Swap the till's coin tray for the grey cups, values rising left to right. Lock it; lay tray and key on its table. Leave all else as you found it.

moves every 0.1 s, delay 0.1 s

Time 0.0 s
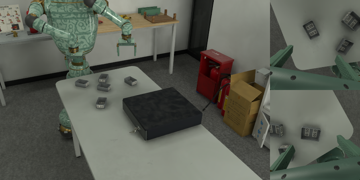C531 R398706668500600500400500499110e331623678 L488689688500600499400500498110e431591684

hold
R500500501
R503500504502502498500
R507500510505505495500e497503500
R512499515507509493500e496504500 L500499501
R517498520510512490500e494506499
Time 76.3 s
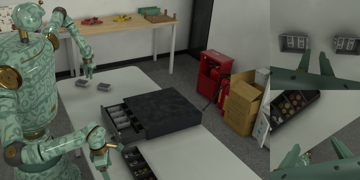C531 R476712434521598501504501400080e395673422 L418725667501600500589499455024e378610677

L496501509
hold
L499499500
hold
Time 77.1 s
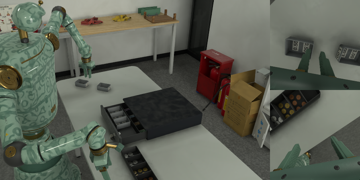C531 R476712434521598501504501400080e395673422 L416728670500600500592500462024e379612678

L493526493500498500500
L496524495
L498518498
L499509500
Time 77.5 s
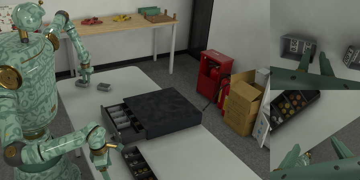C531 R476712434521598501504501400080e395673422 L414738667499600499593500463024e382620679

hold
hold
L500500499501500499476
L500500500
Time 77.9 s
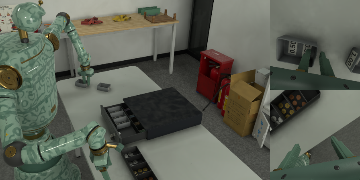C531 R476712434521598501504501400080e395673422 L414739667500600500593500463024e382620679

L500499500500500500500
hold
hold
hold
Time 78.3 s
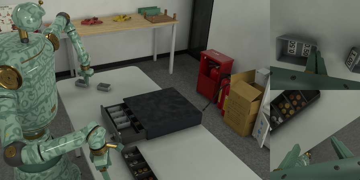C531 R476712434521598501504501400080e395673422 L414739667500600500593500463002e382620679

L499490500
L500478500
L501464499500501500500e487472493
L502456496500502500500e483466490
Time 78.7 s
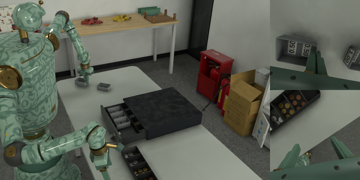C531 R476712434521598501504500400080e395673422 L414733667500600500593500463002e379613678

L507456485499507500500
L512463475499512501500
L516477467500515501500
L518490463500517500500
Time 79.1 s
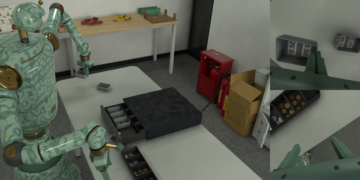C531 R476712434521598501504501400080e395673422 L417716660500600501588500452002e376604675

L519497461499519500500
L519500461499519500500
L519501461499518500500
L519500462499518500500
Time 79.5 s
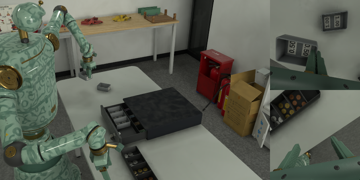C531 R476712434521598501504500400080e395673422 L425715643500600500571500430002e384614678

L519500462500518500500
L519500461500518500500
L518501461500518500500
L518501462500518500500
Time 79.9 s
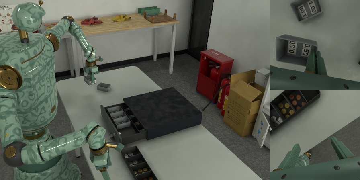C531 R476712434521598501504500400080e395673422 L433714626499600500549501413002e393636679

L518501463500518500500e527558486
L518500462500518500500
L519500462500519500500
L518500462500519500500
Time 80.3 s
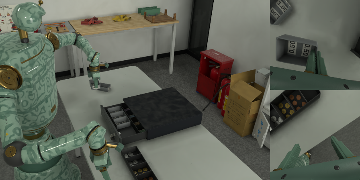C531 R476712434521598501504500400080e395673422 L441715610500600500524500403002e406660671

L518500462499518500500
L518500462499518500500
L518500462500518500500
L519500462500518499500
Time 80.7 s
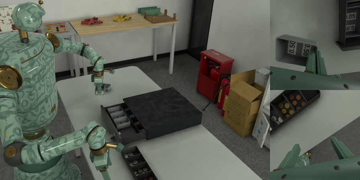C531 R476712434521598501504500400080e395673422 L449715593499600500496500400002e421670657

L519500462499518499500
L518499462499518500500e524513463
L518499462500518500500e522512462
L518500462500518499500
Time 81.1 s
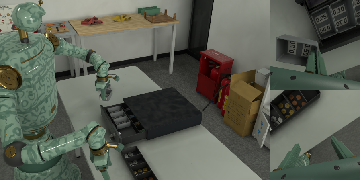C531 R476712434521598501504500400080e395673422 L457715577499600500469500405002e432676640

L518500462499518499500
L518500463499518500500
L518500463499518500500e513506459
L518500463500518499500e510506458
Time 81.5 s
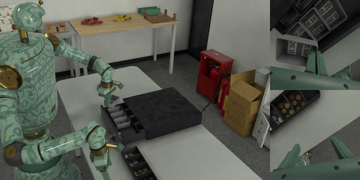C531 R476712434521598501504500400080e395673422 L465715560499600500444500417002e439678623

L518500462500518499500e508504457
L519499462499518499500e505502457
L519500463499518500500e503501456
L519501464499518499500e501500455
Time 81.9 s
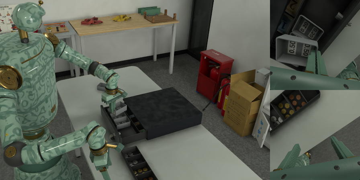C531 R476712434521598501504500400080e395673422 L473715543500600501423500436002e442678603

L518503464499518499500
L517505466499517499500
L512512477499511499500
L506517488499506499500
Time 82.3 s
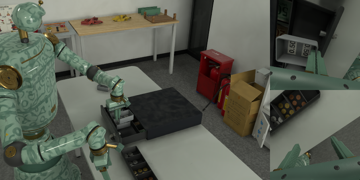C531 R476713434521598501504500400080e395673422 L481716528499600500409500458002e441677586

L502513497
L501505501500500499500
hold
hold
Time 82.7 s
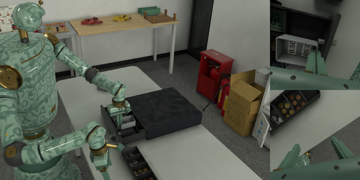C531 R476713434521598501504501400080e395673422 L482721526500600500408500461002e440677585

L499503500
L499507500
L499513501
L500518501
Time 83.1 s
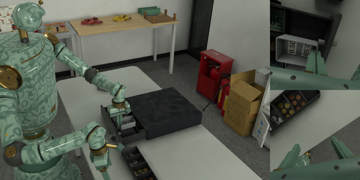C531 R476713434521598501504501400080e395673422 L482723526500600500408500461002e440679585

L499522501
L498522501
L497516504
L497508507
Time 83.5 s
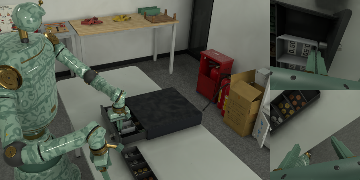C531 R476713434521598501504501400080e395673422 L482732527500600500408500460002e438681585

L498503506
hold
L499500502
hold
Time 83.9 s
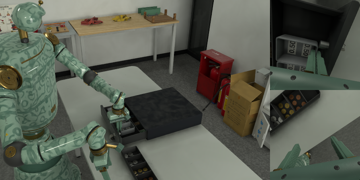C531 R476713434521598501504501400080e394673422 L481734528501600500408500461002e437682587

L499500502501500501511
hold
hold
hold
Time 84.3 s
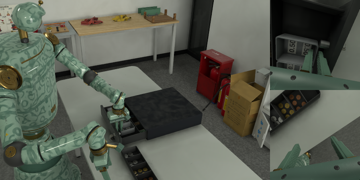C531 R476713434521598501504501400080e395673422 L481734529500600500408500461013e437682587

L500497500
L501489500
L502479501
L502465501
